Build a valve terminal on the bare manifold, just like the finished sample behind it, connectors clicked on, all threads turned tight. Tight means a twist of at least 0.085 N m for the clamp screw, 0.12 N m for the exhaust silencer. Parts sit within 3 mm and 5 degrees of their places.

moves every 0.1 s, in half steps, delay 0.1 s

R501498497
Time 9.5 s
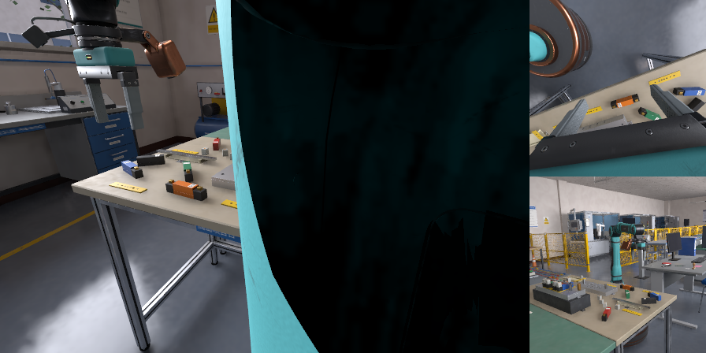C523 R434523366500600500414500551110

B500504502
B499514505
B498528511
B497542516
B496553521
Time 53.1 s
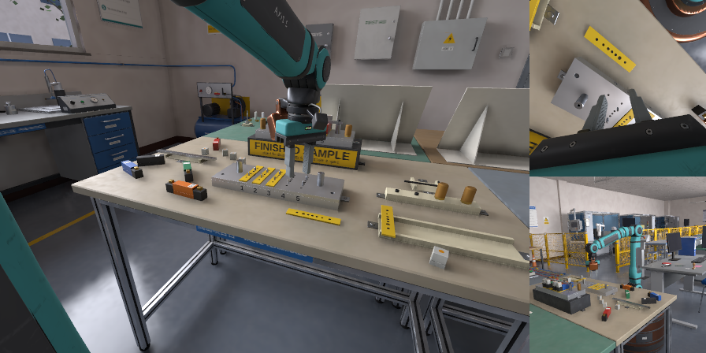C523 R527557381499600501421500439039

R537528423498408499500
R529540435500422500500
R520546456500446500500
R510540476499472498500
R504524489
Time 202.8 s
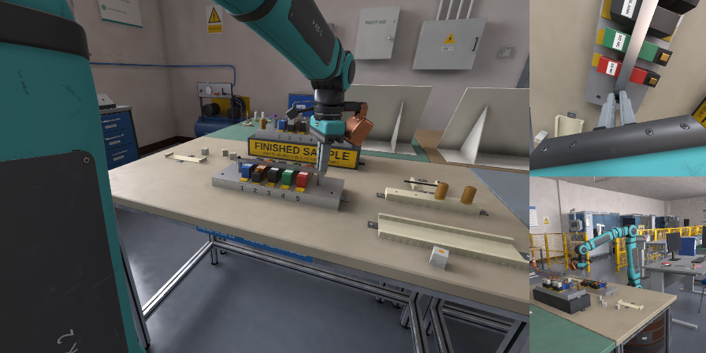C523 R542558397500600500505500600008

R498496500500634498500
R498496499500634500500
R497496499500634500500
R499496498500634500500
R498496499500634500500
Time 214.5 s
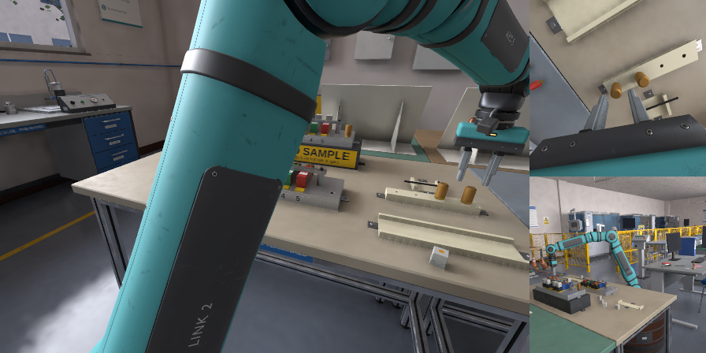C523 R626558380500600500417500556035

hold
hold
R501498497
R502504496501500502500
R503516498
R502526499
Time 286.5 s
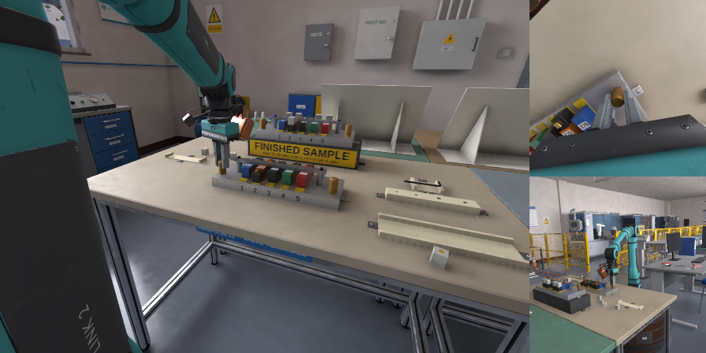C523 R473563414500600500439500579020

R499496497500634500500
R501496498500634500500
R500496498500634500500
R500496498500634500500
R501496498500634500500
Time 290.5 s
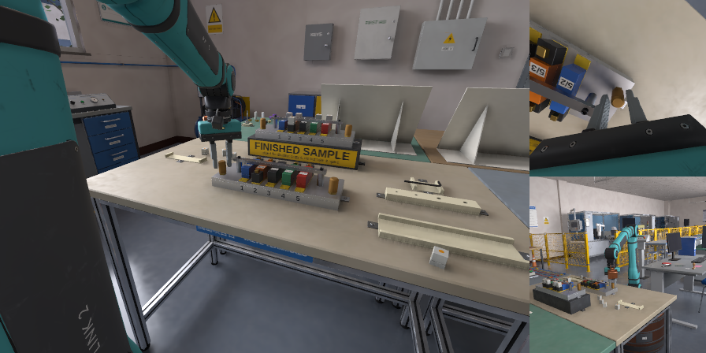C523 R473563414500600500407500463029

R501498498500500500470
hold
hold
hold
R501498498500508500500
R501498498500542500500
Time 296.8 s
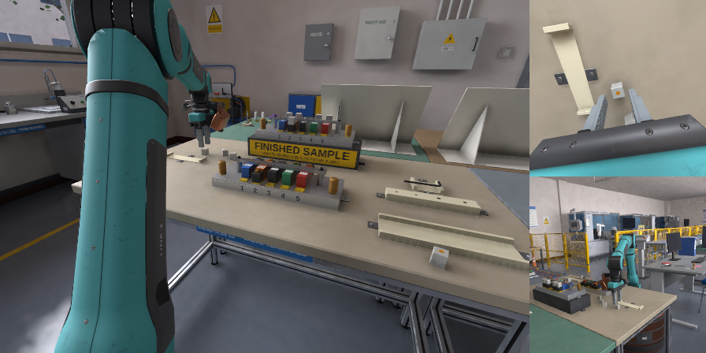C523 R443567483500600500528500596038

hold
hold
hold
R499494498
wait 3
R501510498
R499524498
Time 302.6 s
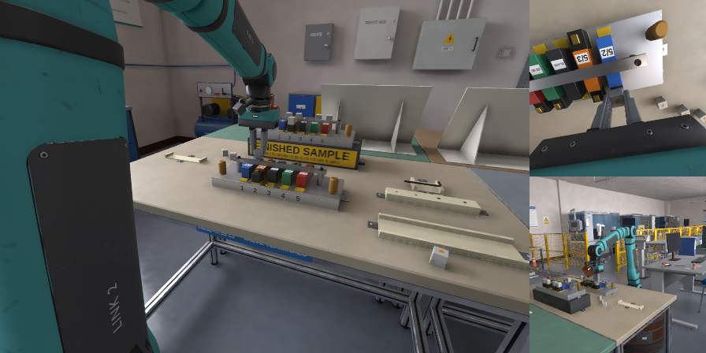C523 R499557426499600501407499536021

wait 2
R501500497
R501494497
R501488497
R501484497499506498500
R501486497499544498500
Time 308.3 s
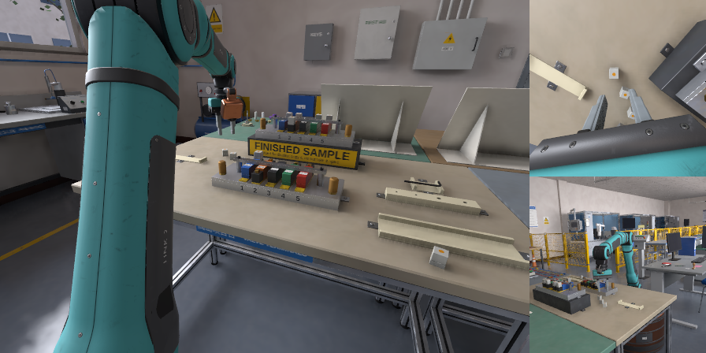C523 R465557478500600499592500540039

R490564513502516501500
R499544504
R501522498500502500500
hold
hold
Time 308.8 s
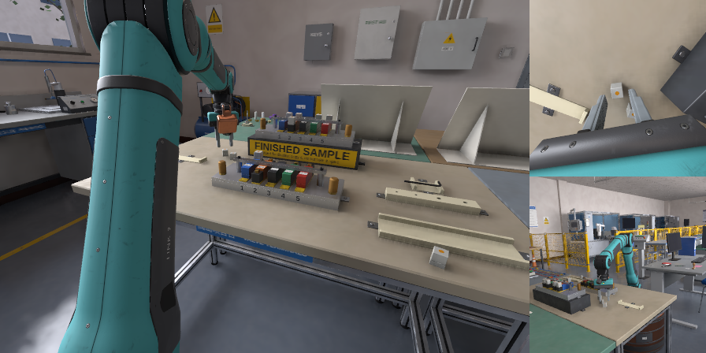C523 R463567480500600500594500533039

hold
R503496499500458500500
R501496498500416500500
R501496498499382502500
R501496498499376502500
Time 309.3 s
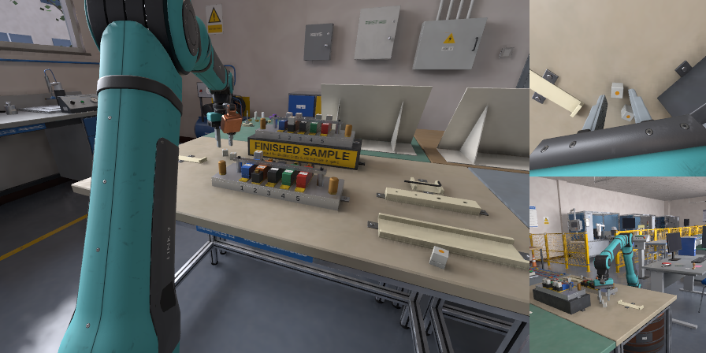C523 R463567480500600499574500568039

R501498499500376500500
R500498497501376502500
R500496496501376502500
R501496498500376502500
R502496498500376500500
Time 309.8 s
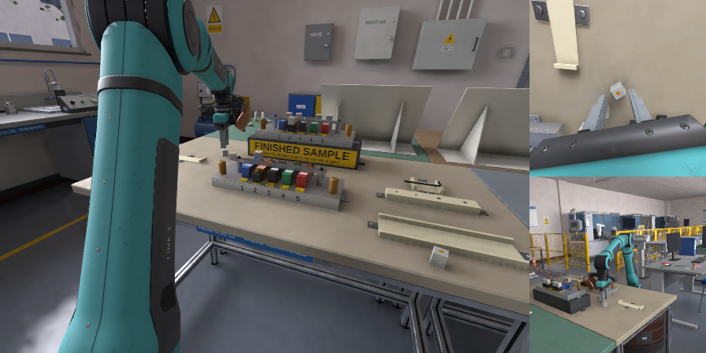C523 R464567480500600499486501599039

R500498498500376500500
R501496498500378500500
R501496498502378501500
R503496497502376501500
R502496496501376502500
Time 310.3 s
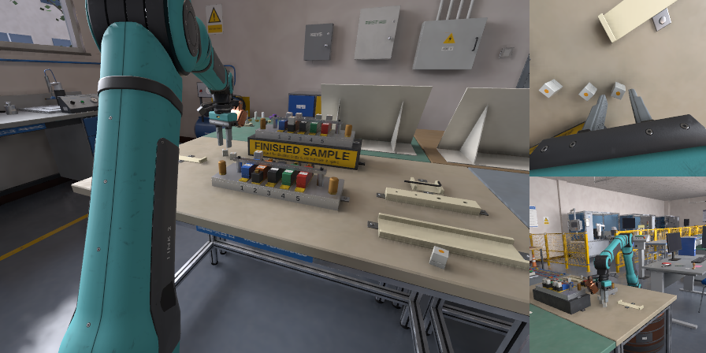C523 R463567480501600499411501546039

R501496497498376501500
R501498498498384501500
R502498498500420500500
R502498498502460500500
hold
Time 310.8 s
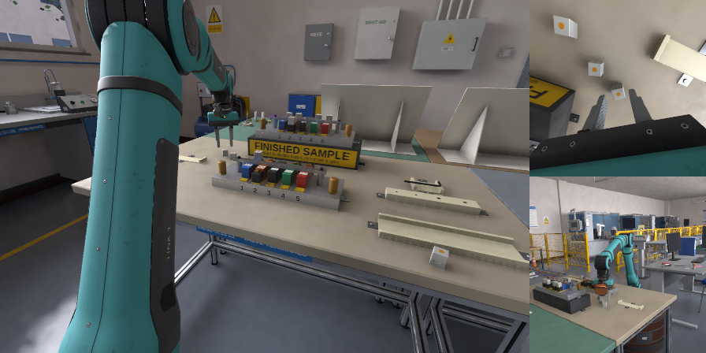C523 R464567480501600499404501474039

R501496498
hold
R501498498
R501510498499502502500
R498522499
R498530499
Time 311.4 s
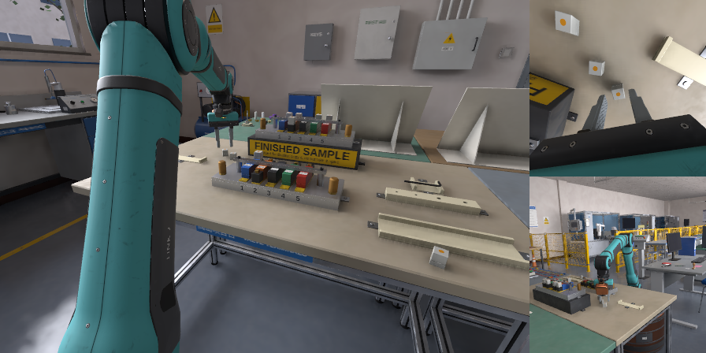C523 R464568480500600499403500474039

R499528498
R501520498
R501512498
hold
R501500498501500502461
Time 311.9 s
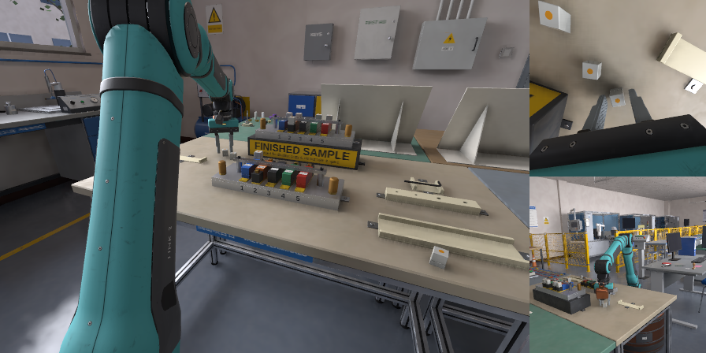C523 R463573481500600499403500474039

hold
hold
R501496498500500500500
R501492498
R501470496
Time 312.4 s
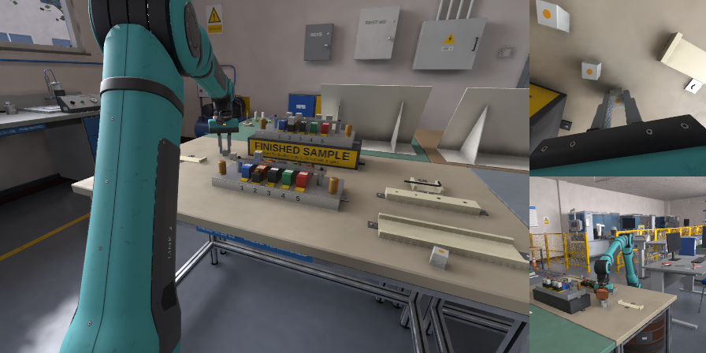C523 R463573481499600500403499474021

R503442497
R504406495500496500500
R509388490500492500500
R527394464500480500500
R551414434500468500500
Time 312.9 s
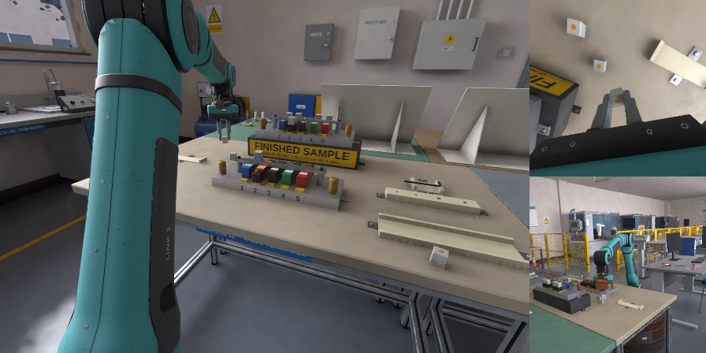C523 R465555479500600500405499469021

R573442406500458500500
R583460391500452500500
R589478385500448500500
R591488384498446499500
R592494383498448499500
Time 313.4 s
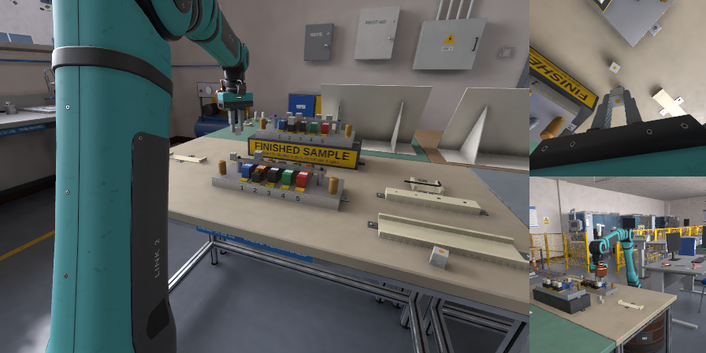C523 R482547456499600500423499437021

R592498381498448499500
R593498381500448500500
R589500384500448500500
R583512393499456498500
R569524410499464498500
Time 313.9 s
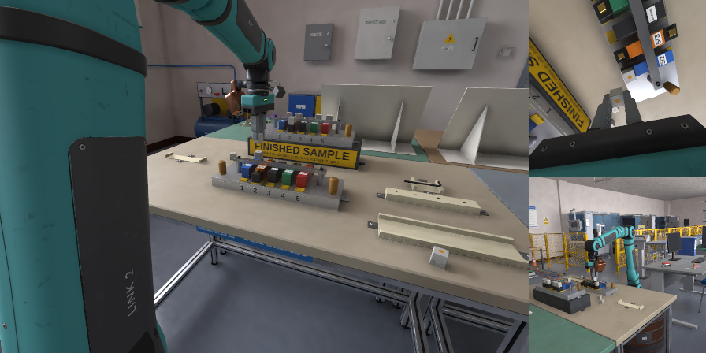C523 R502547431499600500453500412021

R547536439499478498500
R525540468500488500500
R509530490
R501514497500498500500
hold
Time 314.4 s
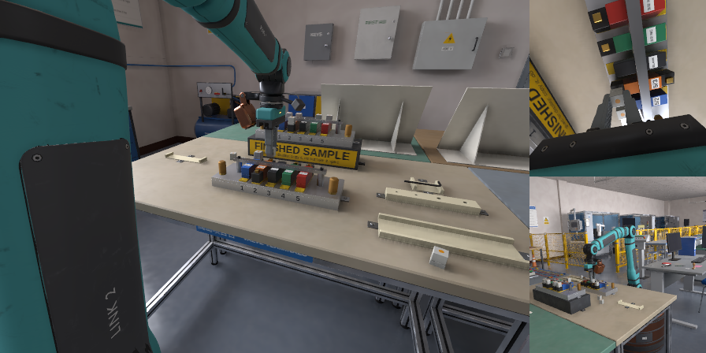C523 R509555423500600499463499407021

hold
R499498498
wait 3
R497500499
hold
hold
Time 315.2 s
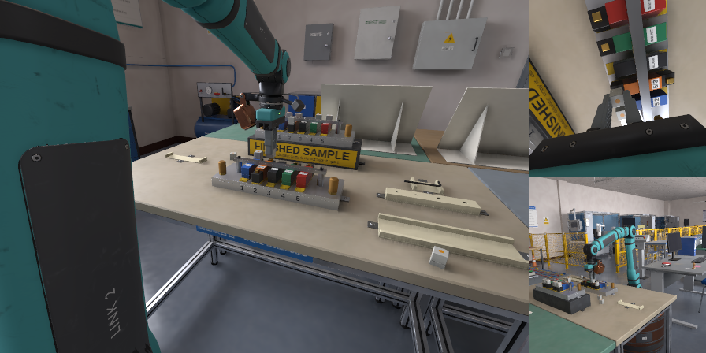C523 R508555423500600500463500407021

hold
R502500499
R502504499
R500510500
R499514498
R499516498
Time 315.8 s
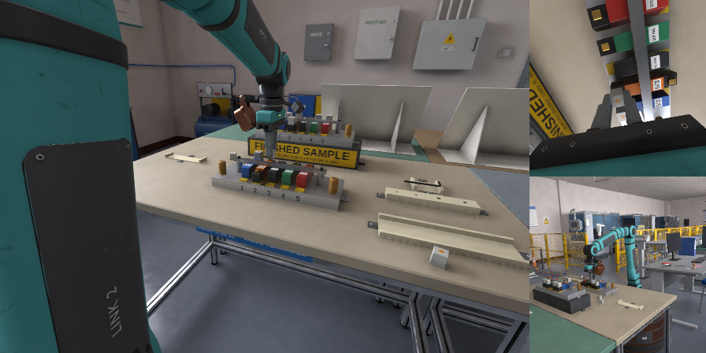C523 R508557423500600499463499407021

R499518498502498499500
R499518498
R499518498
hold
hold
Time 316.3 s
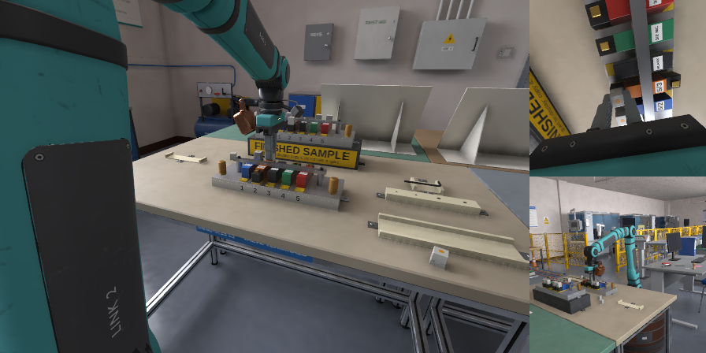C523 R508559423500600500464500407021

R499504498
R499498498
R499496498
R499494498
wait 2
R499494498500502500510
R499494498500502500507
hold
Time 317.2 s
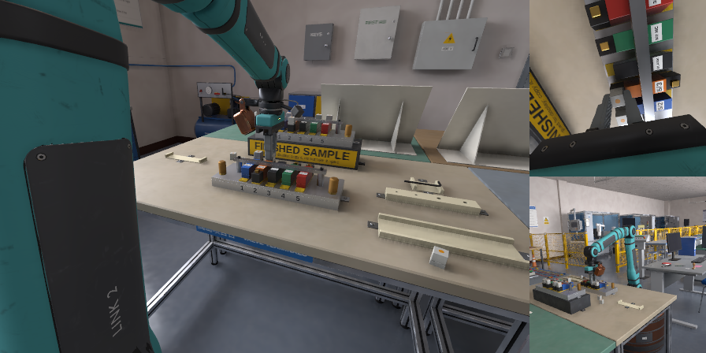C523 R508558423500600500463500407028

hold
R502484499
R502462499
R497442503500502500500
R487434512500508500500
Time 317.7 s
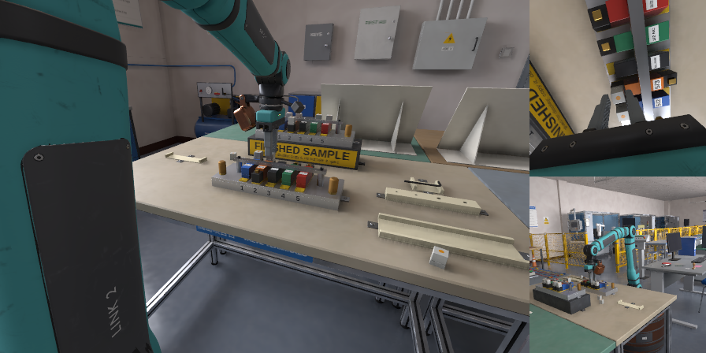C523 R509553423500600500463500407028

R471444535500524500500
R451460564500548500500
R433480588500568500500
R420492602500580500500
R416498605500584500511
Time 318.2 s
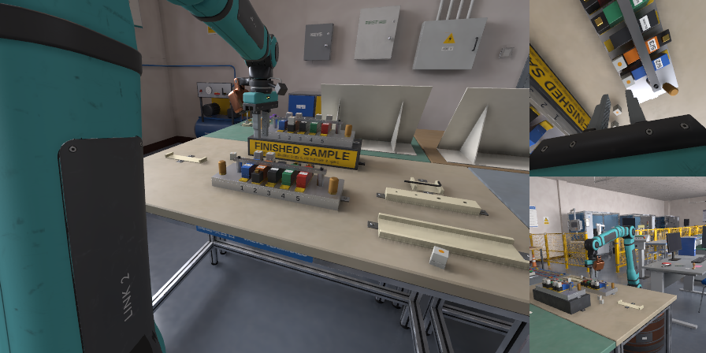C523 R498545438500600499431500427028

R416498606500586500500
R417502605501586498500
R418508607503586499500
R424524598502578501500
R437542582502564501500
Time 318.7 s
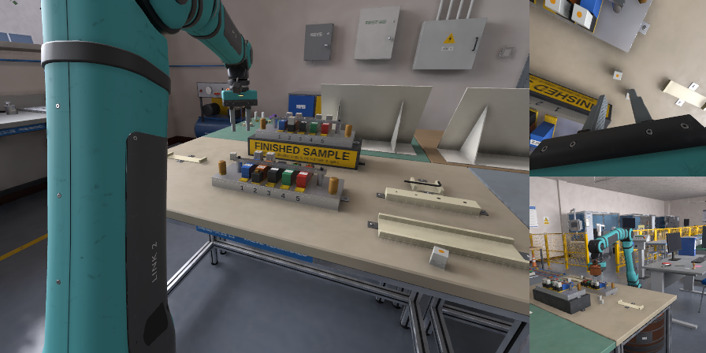C523 R479547462501600499401501484039

R457562554502542500500
R478580527502522500500
R494582508
R500572498500502502500
R500548496
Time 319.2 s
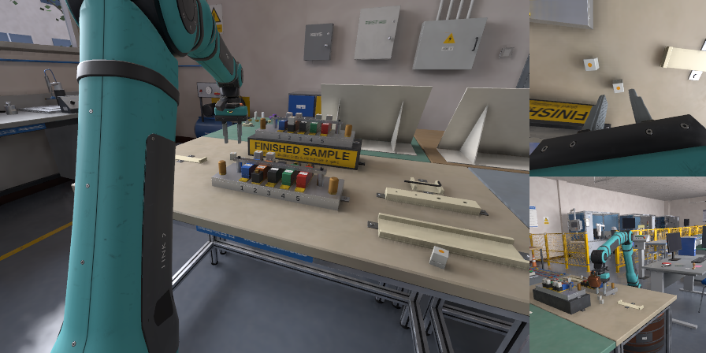C523 R473563469500600499400500504039

R500524498
R502506498
hold
hold
hold
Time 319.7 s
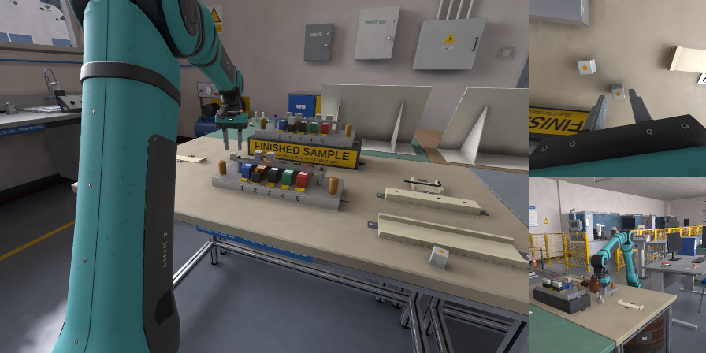C523 R474567469500600499400500504039

hold
R502496498
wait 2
R500498498502510500500
R500504498502518500500
R500514498502518500500
R500522498
R500526498
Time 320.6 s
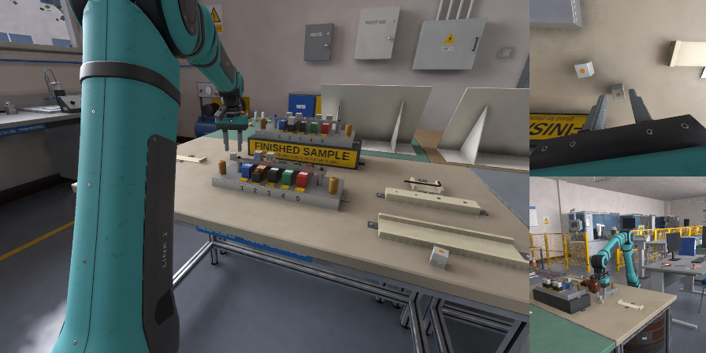C523 R473569469500600500401500513039

R500524498
R500518498
R502510498
hold
R502498498500500500461
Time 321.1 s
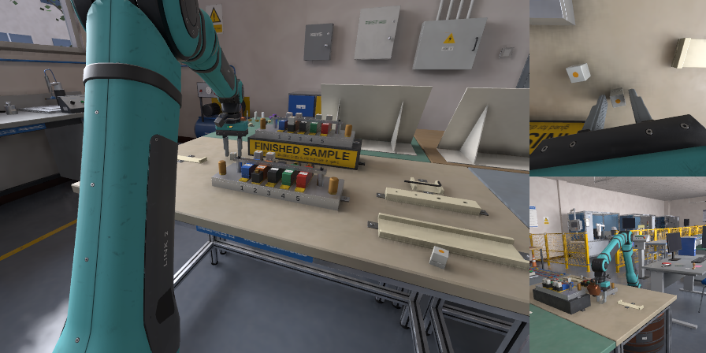C523 R473573469500600500401500513039

hold
hold
hold
R500492498
R500474498
R502448498
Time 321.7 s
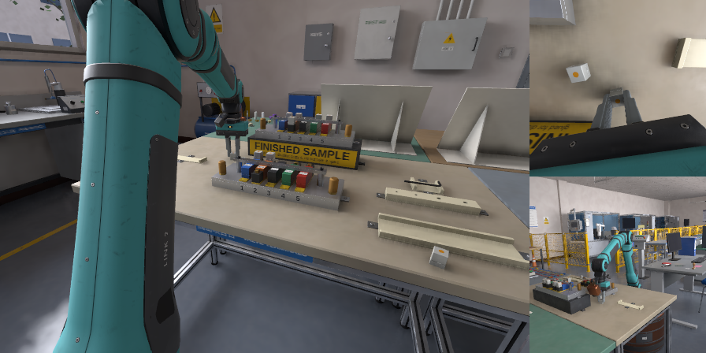C523 R473572469500600500401500513021

R501418496500496500500
R503398492500492500500
R511398472500480500500
R522410445500468500500
R533434411500452500500
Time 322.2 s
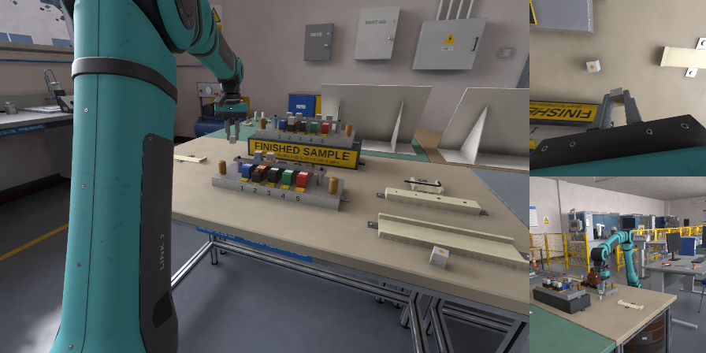C523 R475553465500600500400500502021

R541454391500440500500
R546474378500434500500
R547484376500432500500
R548492374500434500500
R548494373500434500500
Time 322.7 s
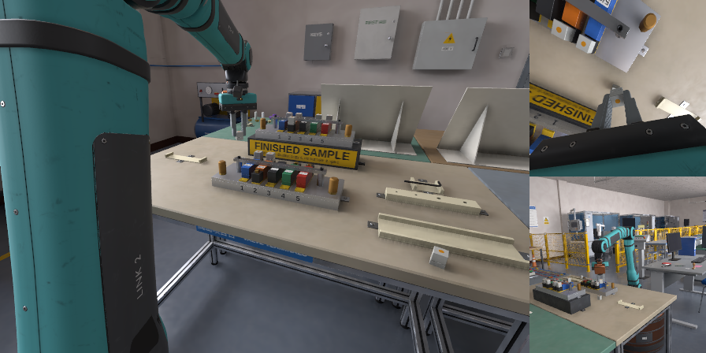C523 R484547440500600501411500455021

R549496372498434499500
R548496374498432499500
R547500374498432499500
R545504378500436500500
R541514392500446500500
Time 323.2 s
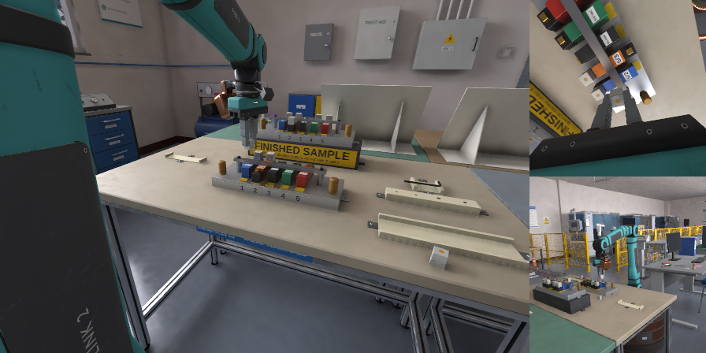C523 R495547412500600501445501416021

R535524410497460499500
R521536443497474499500
R511538471
R503526492
R501512497
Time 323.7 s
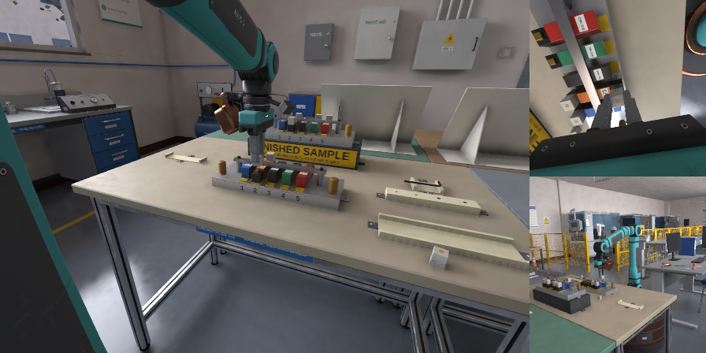C523 R500554400500600500463500407021

hold
hold
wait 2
R499496498500498500500
R499498498
R497502499
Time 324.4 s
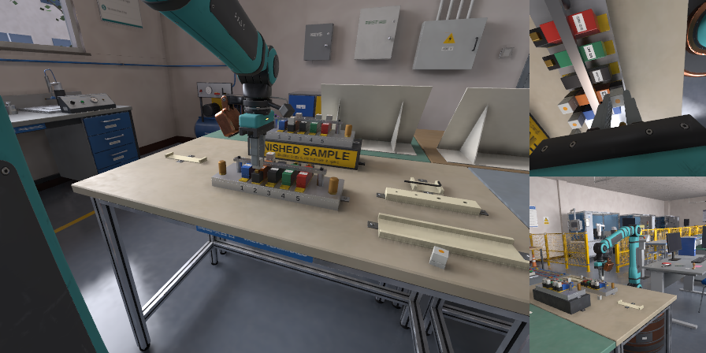C523 R500555400500600500463500407021

R498508501
R498514501
R499516498
R499518498
R499518498
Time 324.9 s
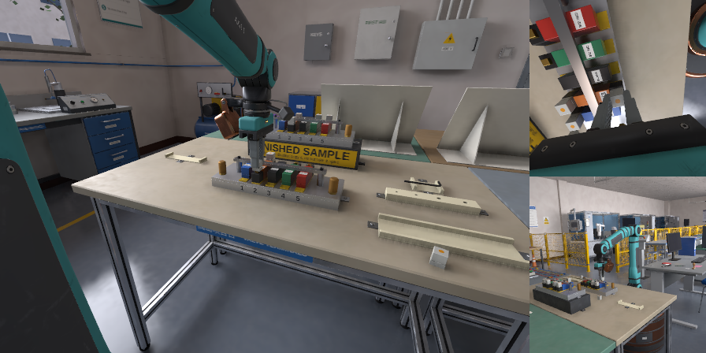C523 R499557400500600500463500407021

R499518498
R499516498
hold
R499506498
R499500498
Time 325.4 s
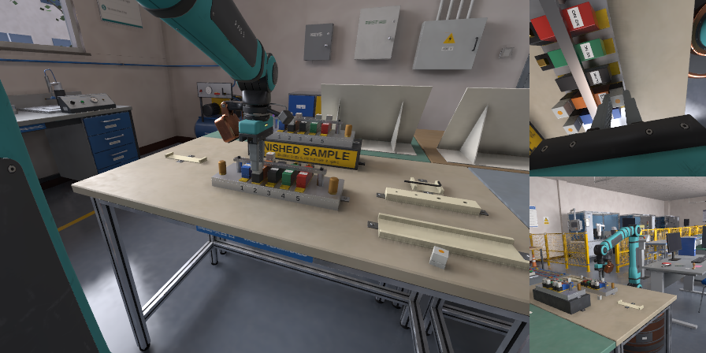C523 R499558400500600500463500407021

R499496498
R499494498
R499492498502500499500
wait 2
R499494498500500500510
R499494498500500500507
R499494498
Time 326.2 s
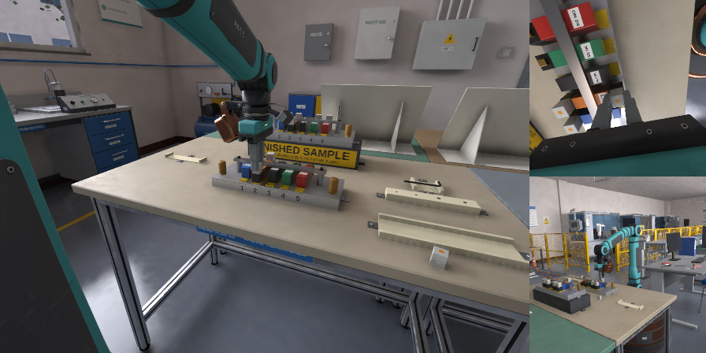C523 R499558400500600500463500407031

hold
R499494498
R501476497
R500454500500498500500
R496442517500496500500
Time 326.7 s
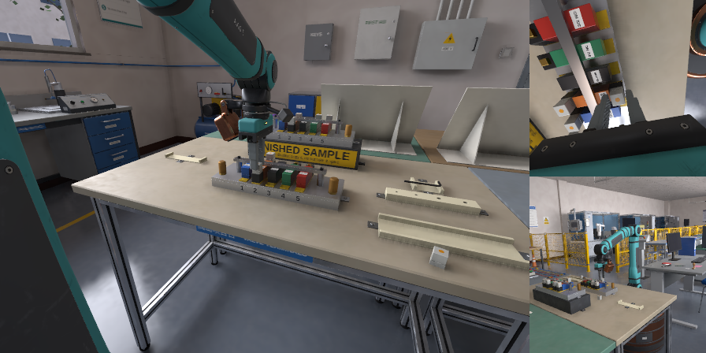C523 R499556400500600500464500407028

R487446537500494500500
R478466572500490500500
R470484598500486500500
R465496618500484500500
R461498624500482500511
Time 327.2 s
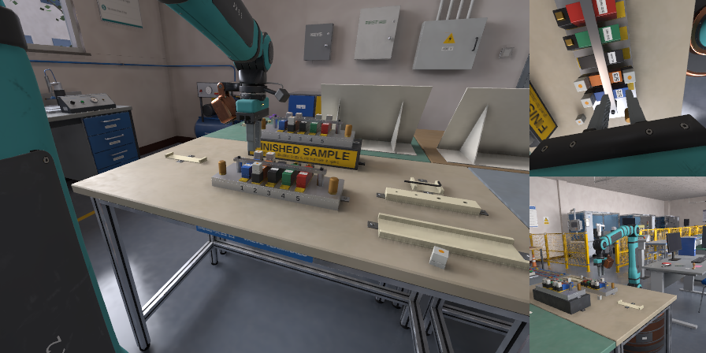C523 R496547413500600500470500405028

R460498625500482500500
R461498624502482499500
R463500622502482501500
R467502615502484502500
R472520594500486502500
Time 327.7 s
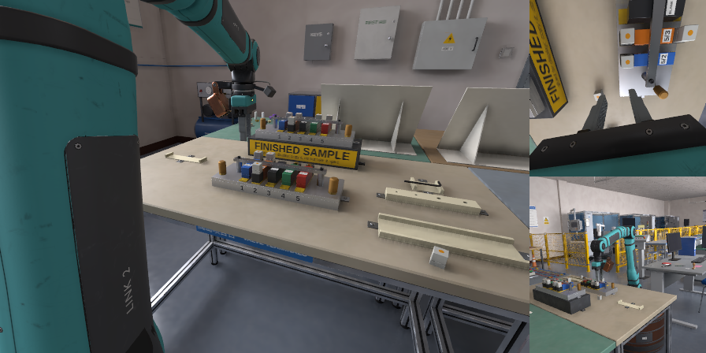C523 R487548442500600500484500401039

R478542570500490500500
R489568538
R496580515502498500500
R500576500
R502558496
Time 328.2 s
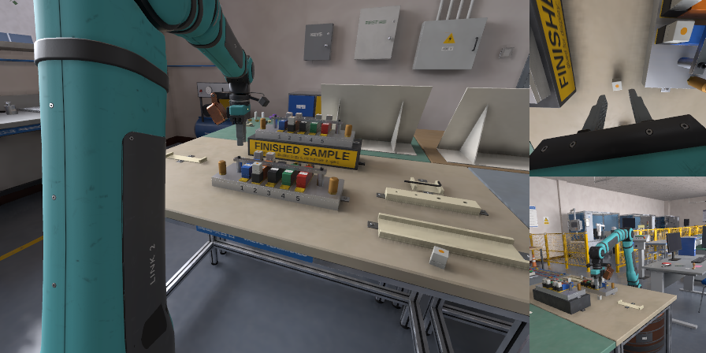C523 R483560454500600500489500401039

R502532498
hold
R500500498
hold
hold
R500500498500510500500
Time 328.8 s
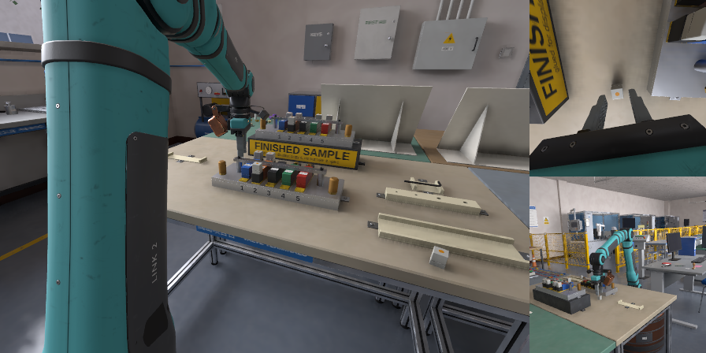C523 R483566454500600500489500401039

R500504500500518500500
R500514500
R500524500500508500500
R500528498
R500526498
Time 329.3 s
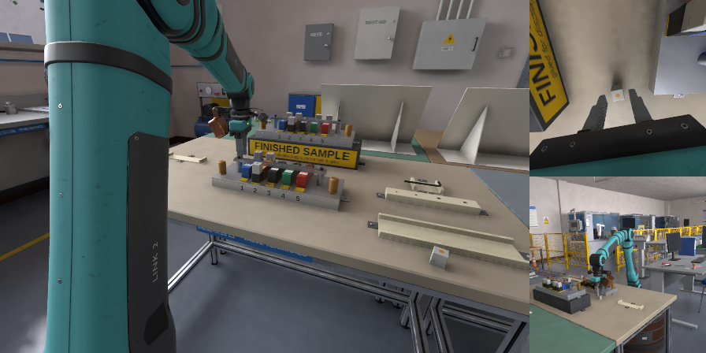C523 R483570454500600500481500402039

R501518496
R502510498
hold
R500498498502500502461
hold
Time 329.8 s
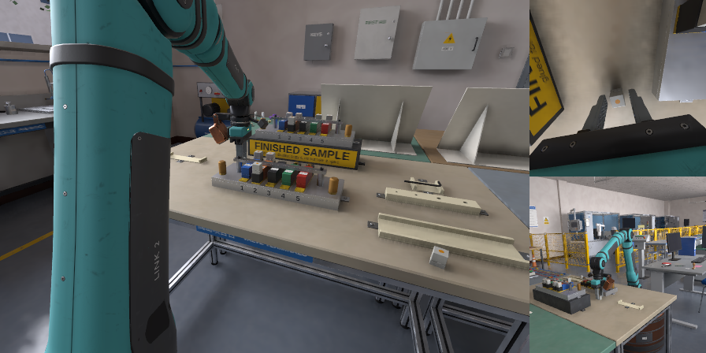C523 R483573454500600500481500402039

hold
R502498498
R502494498
R502474498
R502446498
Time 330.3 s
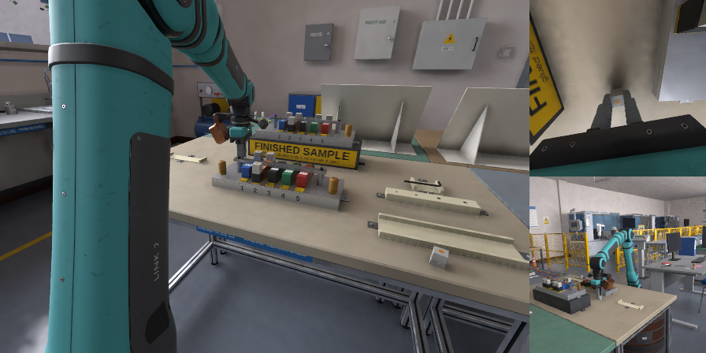C523 R483572454500600501481500402021

R502414498500504500500
R505396495500510500500
R521400482500532500500
R541414463500554500500
R560440445500574500500
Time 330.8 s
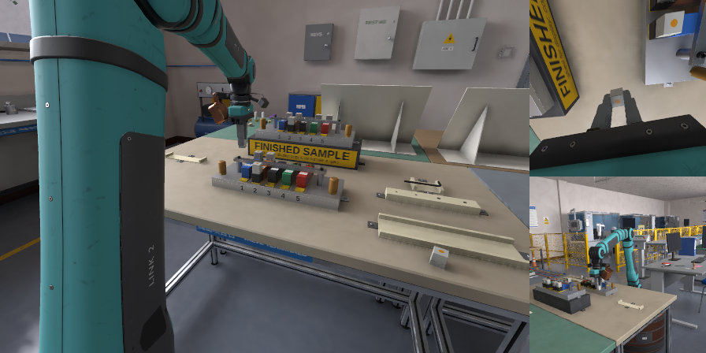C523 R486553451500600501465501406021

R571460437500582500500
R573476433497586499500
R575484433499588498500
R576488432499588499500
R577492431500588500500
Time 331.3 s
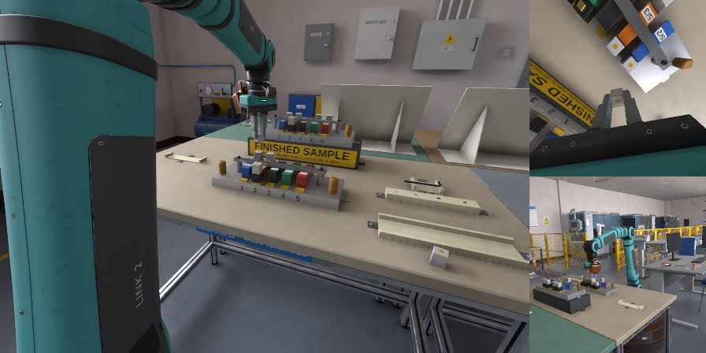C523 R502547437500600500415500448021

R577494432500586500500
R576498431500586500500
R575500432499586498500
R575502432498584498500
R568512439500570498500
